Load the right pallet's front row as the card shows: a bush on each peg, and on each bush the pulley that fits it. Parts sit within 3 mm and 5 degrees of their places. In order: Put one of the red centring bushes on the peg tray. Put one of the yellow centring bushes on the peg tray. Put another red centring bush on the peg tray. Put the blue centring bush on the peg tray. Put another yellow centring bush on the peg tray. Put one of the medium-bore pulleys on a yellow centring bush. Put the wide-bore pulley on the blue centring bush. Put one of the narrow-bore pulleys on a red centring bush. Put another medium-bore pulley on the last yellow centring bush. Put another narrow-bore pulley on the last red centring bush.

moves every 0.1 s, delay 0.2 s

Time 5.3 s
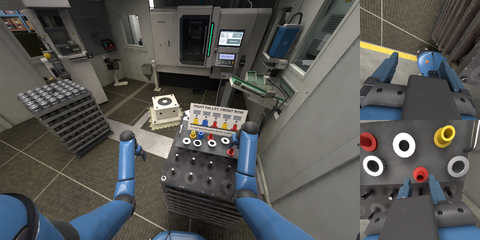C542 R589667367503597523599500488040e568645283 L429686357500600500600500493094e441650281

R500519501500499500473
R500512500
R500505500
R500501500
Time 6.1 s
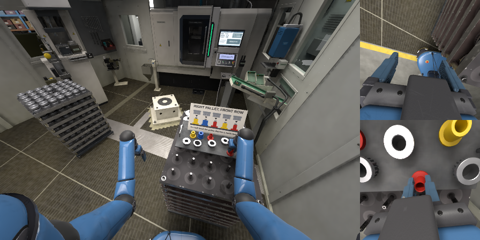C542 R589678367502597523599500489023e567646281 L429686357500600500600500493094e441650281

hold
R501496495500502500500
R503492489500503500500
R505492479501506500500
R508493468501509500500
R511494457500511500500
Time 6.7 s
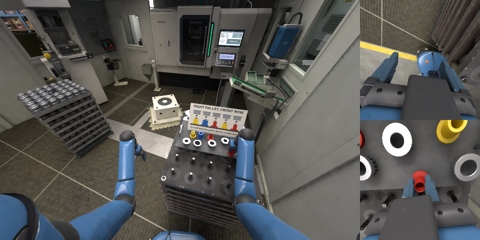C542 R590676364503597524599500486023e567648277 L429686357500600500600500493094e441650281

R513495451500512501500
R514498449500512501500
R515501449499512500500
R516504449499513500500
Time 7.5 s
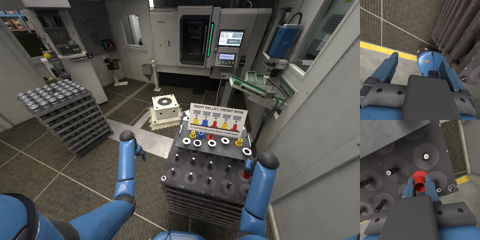C542 R600675326510597522589501454023e562657251 L429686357500600500600500493094e441650281

R506504481500505500500
R503502491
hold
hold
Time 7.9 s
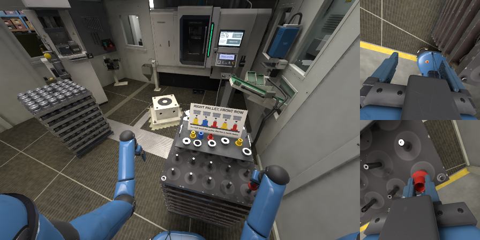C542 R604678312513597521583501444023e557658241 L429686357500600500600500493094e441650282

R500503500499500500500
R500507499
R500509499
R500511500
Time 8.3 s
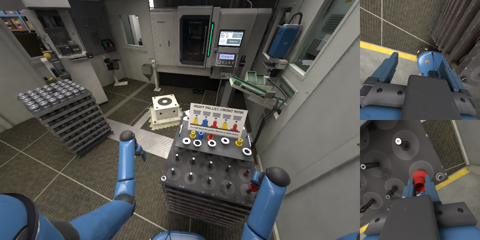C542 R604679312513597520583500444023e557658241 L429686357500600500600500493094e441650281

R500515500
R499520500
R500525500
R500527500
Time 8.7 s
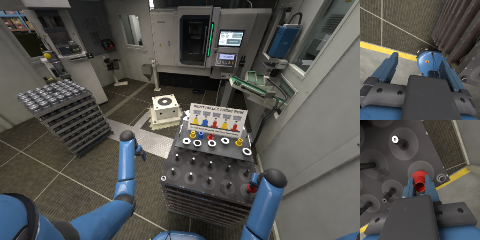C542 R604684312513597519583500444023e556658239 L429686357500600500600500493094e441650281

R500522499
R500514499500500500516
R500506500
R500502500
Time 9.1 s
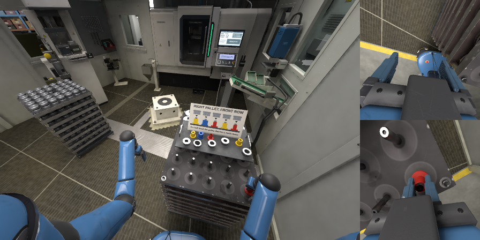C542 R604695312513597519583500444023e554658236 L429686357500600500600500493094e441650281

hold
hold
hold
hold
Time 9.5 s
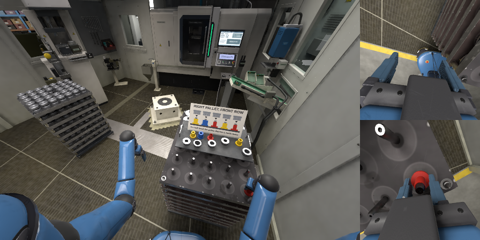C542 R604696312513597519583500444039e554658236 L429686357500600500600500493094e441650281

hold
R500491500501500500507
R500482503
R504475512500498500500
R507471524500497499500
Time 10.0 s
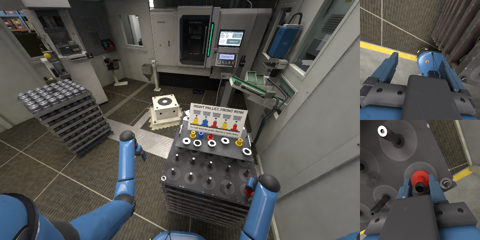C542 R604692313513597520583501444039e554658237 L429686357500600500600500493094e441650281

R508469535500496500500
R507467541500496500500
R505467545500496500500
R503470547500495500500
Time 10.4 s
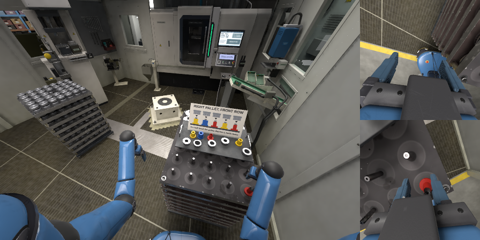C542 R608679326513597521586500449046e563657252 L428686357500600500600500493094e441650281

R502474549500495501500
R502478550501496501500
R502485553501496500500
R502492555500496500500
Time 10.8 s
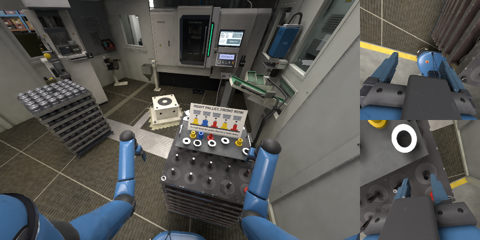C542 R609669345510597521589501454046e570652268 L429686357500600500600500493094e441650281

R502498555500496500500
R503503554500496500500
R503506549500497499500
R502507542501497499500
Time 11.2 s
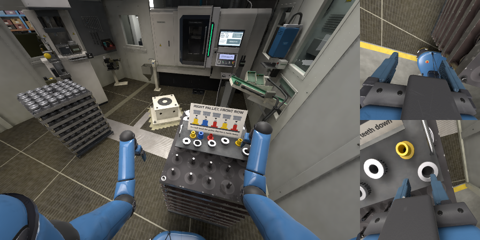C542 R610666372509597521592500460046e577638290 L429686357500600500600500493094e441650281

R501506530501498500500
R501504520501499500500
R501502510
hold
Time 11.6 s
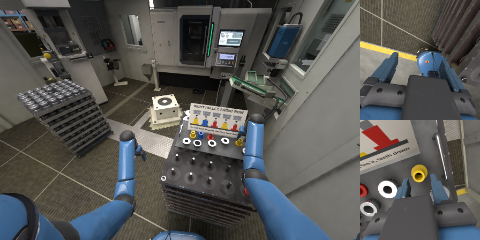C542 R611669386508597521593500463046e578628300 L429686357500600500600500493094e441650281

hold
hold
hold
R500508500
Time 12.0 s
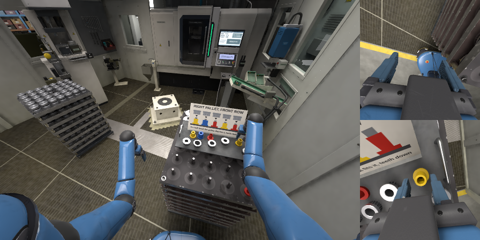C542 R611669387509597522593500463046e578628301 L429686357500600500600500493094e441650281

R499516500
R499519499
R500517499500499500471
R500512499
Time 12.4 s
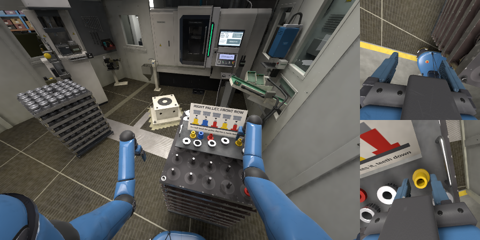C542 R610674387509597522593500463046e578629300 L429686357500600500600500493094e441650281

R500506500500500500500
hold
hold
hold
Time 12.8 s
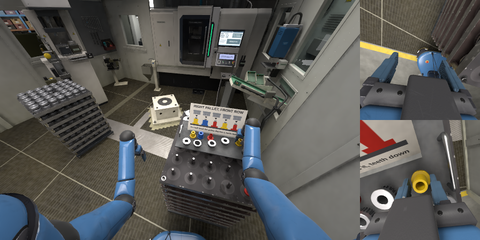C542 R610678387508597522593500464037e578630300 L429686357500600500600500493094e441650281

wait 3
R500499499
hold
R500499499
hold
hold
R497495497
R492490493
